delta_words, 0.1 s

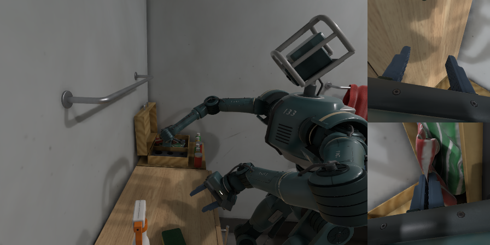R -77 494 1230, -2 44 90, -9 89 -44, 3. L 72 485 630, -66 69 29, -63 -72 28, 58. Base. Camera 585, 1 30 95, 100 -3 0

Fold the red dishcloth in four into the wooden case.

R right 8 down 3 near 1 tipleft 1 close 3 L right 0 B500500500
